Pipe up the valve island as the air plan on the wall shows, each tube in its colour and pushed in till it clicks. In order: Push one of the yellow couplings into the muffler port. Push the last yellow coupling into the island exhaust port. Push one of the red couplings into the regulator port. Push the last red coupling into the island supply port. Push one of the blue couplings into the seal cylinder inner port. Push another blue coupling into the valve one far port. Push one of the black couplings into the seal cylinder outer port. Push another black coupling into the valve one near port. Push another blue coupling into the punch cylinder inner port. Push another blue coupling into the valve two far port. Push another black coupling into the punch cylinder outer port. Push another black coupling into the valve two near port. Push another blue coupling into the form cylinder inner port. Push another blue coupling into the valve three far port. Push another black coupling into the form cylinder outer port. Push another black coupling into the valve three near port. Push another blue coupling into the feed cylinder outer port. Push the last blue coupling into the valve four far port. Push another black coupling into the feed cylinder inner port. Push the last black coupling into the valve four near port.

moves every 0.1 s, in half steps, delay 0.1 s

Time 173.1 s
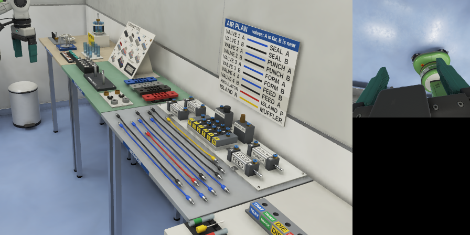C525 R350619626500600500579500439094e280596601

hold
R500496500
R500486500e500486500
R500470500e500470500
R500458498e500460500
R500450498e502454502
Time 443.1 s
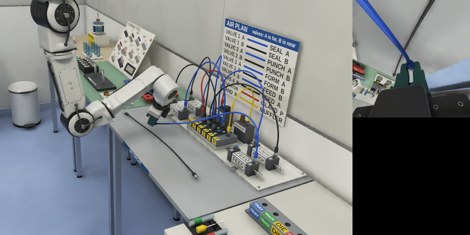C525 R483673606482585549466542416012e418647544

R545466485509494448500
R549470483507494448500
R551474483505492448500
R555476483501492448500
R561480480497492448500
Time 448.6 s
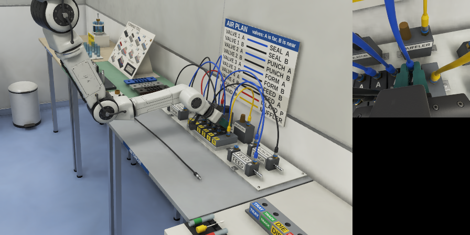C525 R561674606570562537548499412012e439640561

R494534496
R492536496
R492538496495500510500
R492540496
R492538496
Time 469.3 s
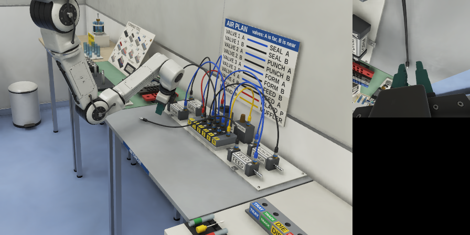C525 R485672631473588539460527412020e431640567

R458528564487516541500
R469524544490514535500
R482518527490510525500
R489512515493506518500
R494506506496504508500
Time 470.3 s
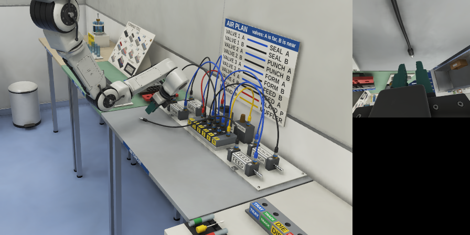C525 R476679645449579534444499417020e436635577

R494506504
R488512507
R479520513
R475528515
R475532515
R479530511502500498500
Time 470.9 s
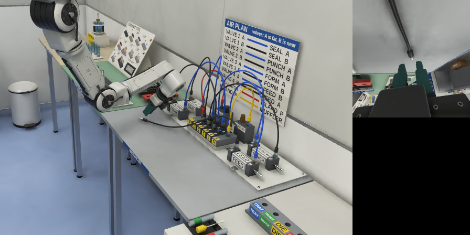C525 R472684647449579534444499417020e434636576

R486526507
R492524506
R496518504
R498514502
hold
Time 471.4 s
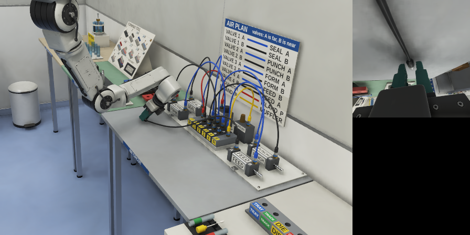C525 R469690649449579534444500417020e433636576

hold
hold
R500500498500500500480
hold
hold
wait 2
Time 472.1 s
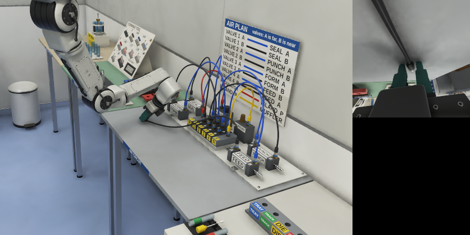C525 R469691649449579534444500417016e433636576

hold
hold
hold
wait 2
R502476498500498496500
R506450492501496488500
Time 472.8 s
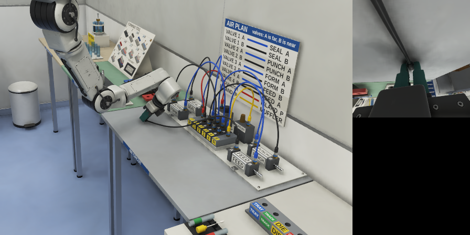C525 R469689649450579534445501417012e433637576

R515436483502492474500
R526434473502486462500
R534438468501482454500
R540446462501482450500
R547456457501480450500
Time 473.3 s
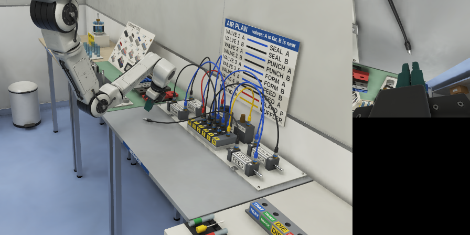C525 R477673642476592531459520411000e428640570

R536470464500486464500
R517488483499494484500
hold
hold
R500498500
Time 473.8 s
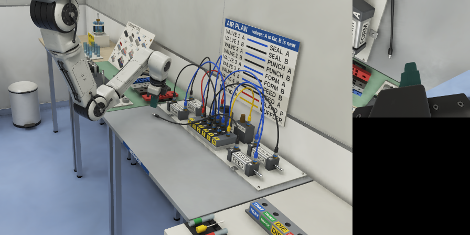C525 R481669637490595530469526408000e427641567

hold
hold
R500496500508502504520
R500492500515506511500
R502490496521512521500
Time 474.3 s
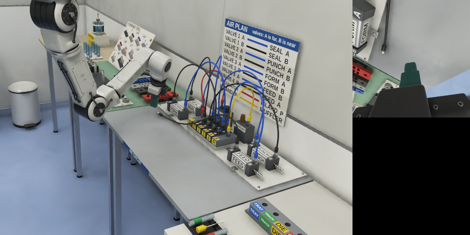C525 R481668637487593535466529411001e427641566

R504490496520514531500
R506492496512516539500
R506494496503518544500
R504500498498516540500
R500506502496514532500
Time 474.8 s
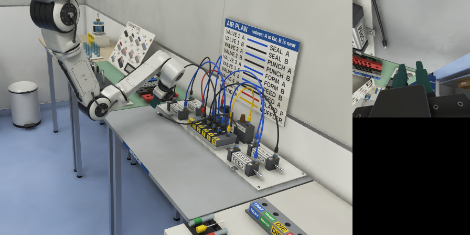C525 R483667637464581546444521420020e432640568

R496510506495510522500
R496512506493506516500
R496506504496504508500
hold
hold
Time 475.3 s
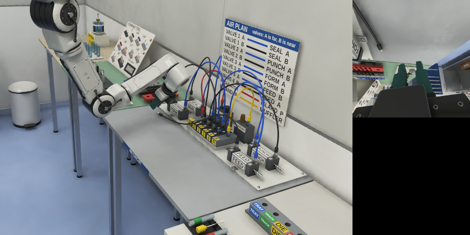C525 R482669638457578546437510423020e434638570

R500500500
hold
R504504508500502500500
R511510523500506500500
R519518543500512498500
R528528560500518498500
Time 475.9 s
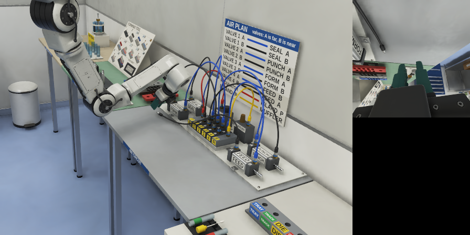C525 R483671641458578547435511425020e434638571

R532530568500520498500
R530528564500520498500
R525524554502516498500
R520518539502512498500
R515510525500508498500
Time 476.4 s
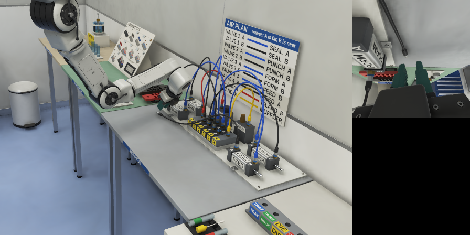C525 R491678657467578553424512436020e438633579

R505504510
hold
hold
R500498500
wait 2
R498504508500502500500
R493510516
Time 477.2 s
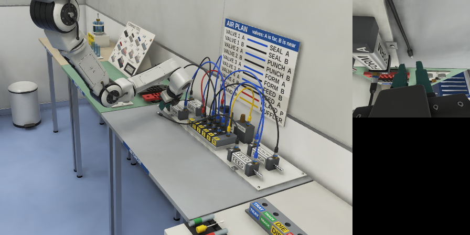C525 R492679659469578554423512438020e439632581

R487518523
R484524527
R484528527
R487528521
R491528513500502500500
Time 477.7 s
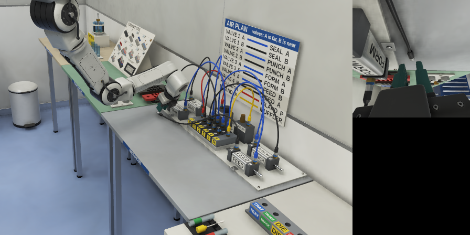C525 R488685666469578554422512438020e439631584

R494524508
R498518504
R500512502
R500506500
R500502500
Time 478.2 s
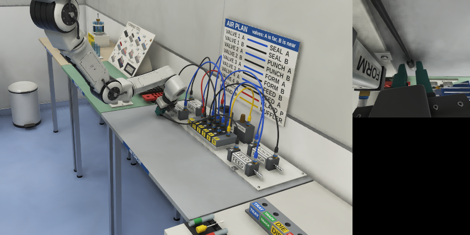C525 R487690667469578554422512439020e439630584

hold
R500498500500500500480
R500498500
hold
hold
hold
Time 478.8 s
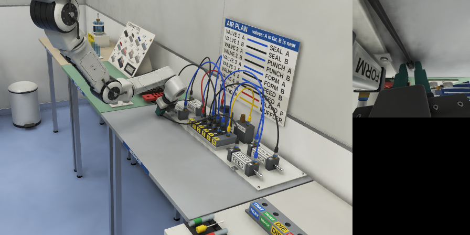C525 R487690667469578554422512439013e439630584

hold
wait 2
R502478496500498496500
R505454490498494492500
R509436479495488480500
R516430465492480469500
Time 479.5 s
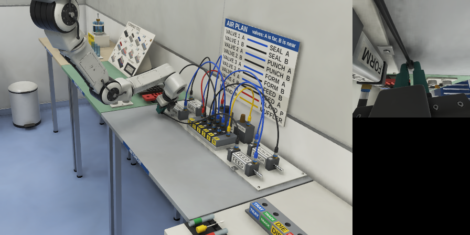C525 R488684666472580553424515436012e437632583

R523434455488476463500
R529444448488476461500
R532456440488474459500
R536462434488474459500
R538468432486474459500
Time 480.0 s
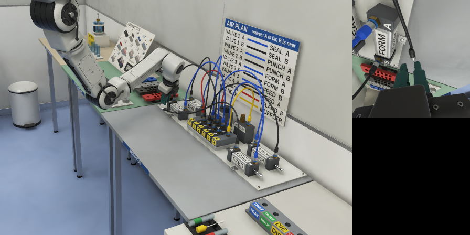C525 R494670654489590542446530422011e435634578

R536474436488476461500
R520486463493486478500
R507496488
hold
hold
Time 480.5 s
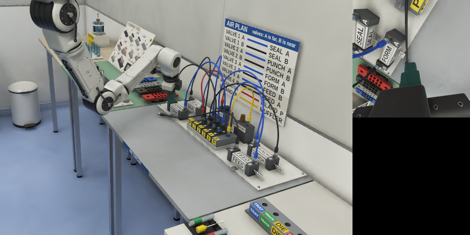C525 R501665642507594535467535412000e434637573

R495496510502502508520
R493496520501504518500
R488500531502508528500
R486508539502510536500
R483520545504512540500
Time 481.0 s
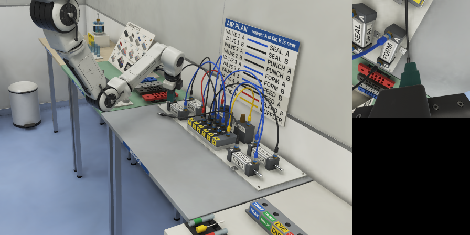C525 R500664646497593536460531414000e437635577

R485532547503512542500
R485540543504512538500
R488542537502510532500
R488540527503506524500
R491532519503504516500
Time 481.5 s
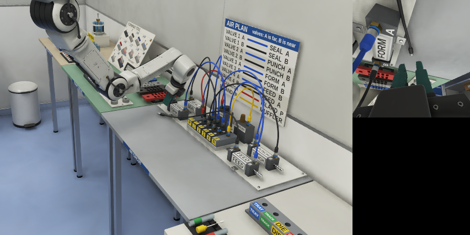C525 R495674658467586539442515420020e446625587

R493518510502502508500
R498504504500502502500
hold
hold
R494506506
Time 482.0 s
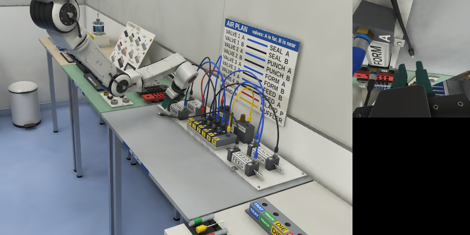C525 R495678660463583541440512421020e446624588

R487512511
R481522517500500498500
R479528519
R481532517498500498500
R485530513
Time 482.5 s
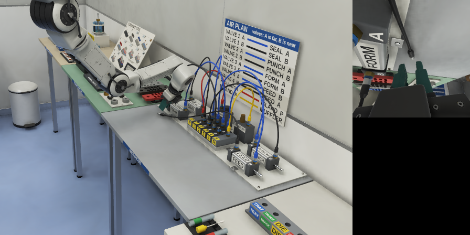C525 R491683664463584541440512421020e445624589

R489528509
R494526506
R498520504
R500514500
hold
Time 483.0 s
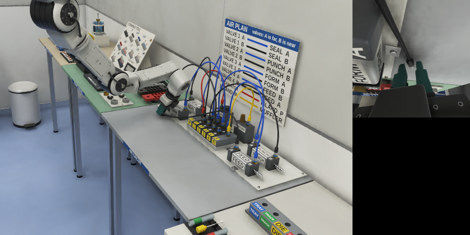C525 R489690666464584540440512421020e445624590

hold
R498500500500500500480
hold
hold
hold
hold
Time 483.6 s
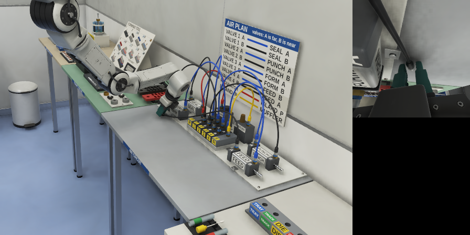C525 R489690666464584540440512421015e445624590

hold
hold
hold
R502476496500498496500
R505452490498496492500
R511434477497490480500
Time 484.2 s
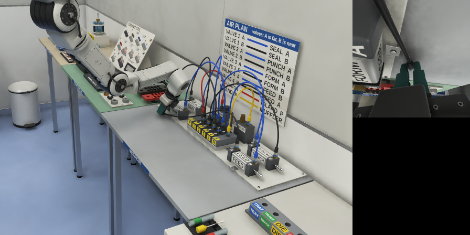C525 R489686665466585539442514420012e443625589

R520428461496482470500
R527432448494478462500
R534440440493476457500
R538452432493476457500
R540460426493476457500
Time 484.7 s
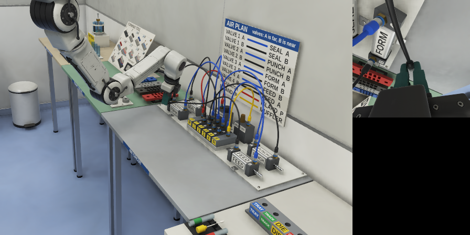C525 R496669651490595531465526410012e438632581

R543468422493476455500
R545472421493476455500
R547478419493476457500
R549482417493476457500
R551488415493476455500
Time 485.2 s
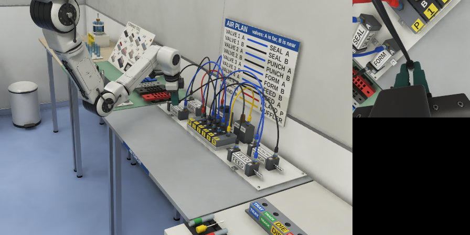C525 R508662630522594526497528404012e433639568

R551492413493476455500
R553496411493476455500
R557500411493476455500
R561504416495478456500
R569506422495478458500
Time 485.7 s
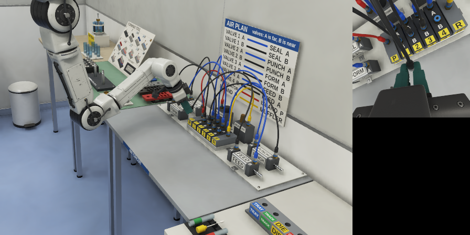C525 R523661607552580529528516405012e424645552

R584508437493476457500
R595512456494478460500
R593518484496484468500
R582522507497490478500
R559524518499494488500
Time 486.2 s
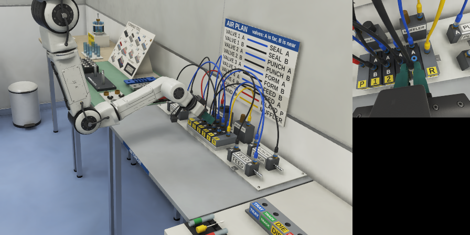C525 R546666598569563536546500411012e427645551

R537522516
R519514511
hold
hold
hold
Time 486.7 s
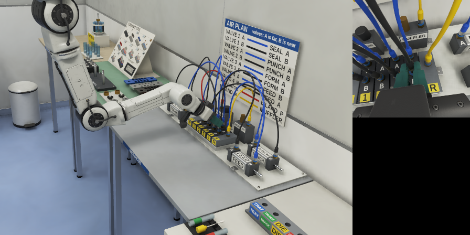C525 R551669600570562537547499412012e431644553

hold
hold
R500498502
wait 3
R498504500
R498510500
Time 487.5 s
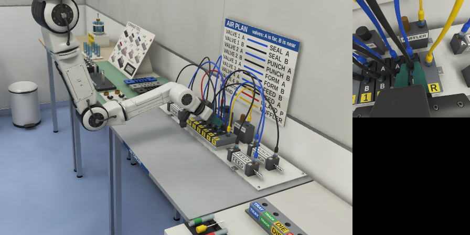C525 R551669601570562537547499412012e431644553

R498512500
R500510500
R500508500
R500508498
R498510498
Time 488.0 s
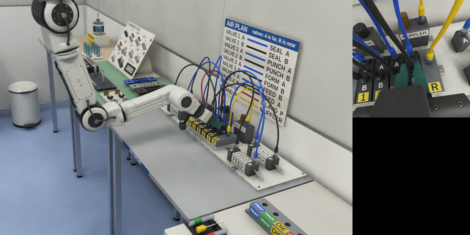C525 R551672601570562537547499412012e431644553

R498510500
hold
hold
hold
hold
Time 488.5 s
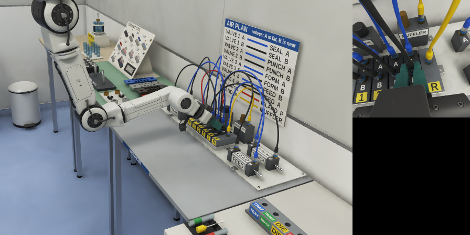C525 R551672601570561537547499412012e430644553

hold
R498512500498498504500
R496520500
R494524498498500506500
R494528498
R494530498498500508500
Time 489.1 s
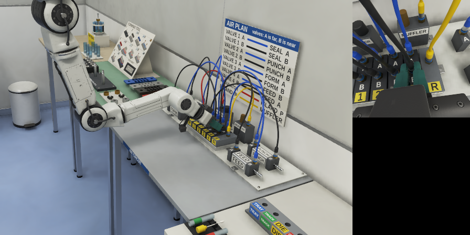C525 R551673601570561537547499412012e430644553

R492534498
R492538498495500510500
R492542498
R492544498
R492544496
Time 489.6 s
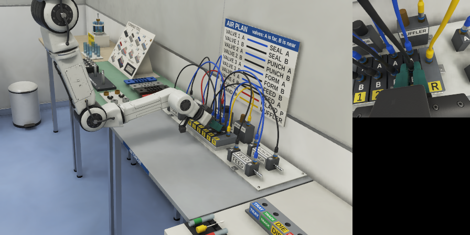C525 R551674601571560537547499412012e430644552

hold
hold
R494526498495498510500
R496514498498500508500
R498506500498500504500
R498500500
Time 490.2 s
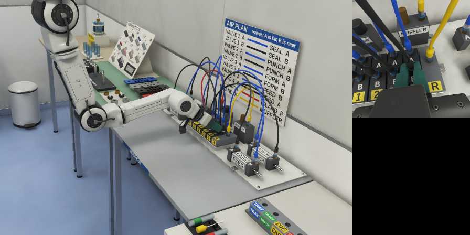C525 R551675601570561537548500412012e430644552

R498496500
R498496500500500500500
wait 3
R498496500500500500510
R498498500500500500508
hold
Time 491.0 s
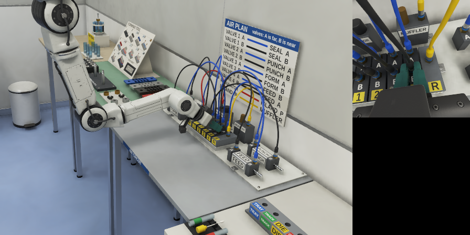C525 R551675601570561537547499412012e430644553

hold
hold
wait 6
R500502498
hold
hold
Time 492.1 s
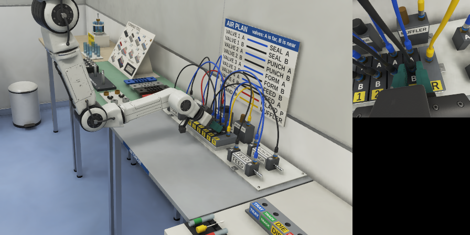C525 R551675601570561537547499412020e430644552

R500498500
hold
R494494498
R481484489
R463474480
R448462473
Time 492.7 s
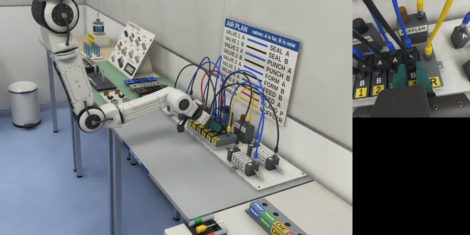C525 R547671598570561537547499412020e427645550

R438456466
R432454462
R428454462500498500530
R426452461
R426452461
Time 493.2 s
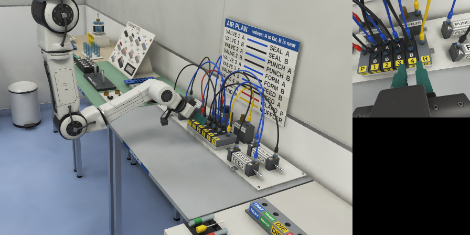C525 R529659588570561537548499412020e412647539

R428454462
R432458466
R440462470
R451470475
R465478480
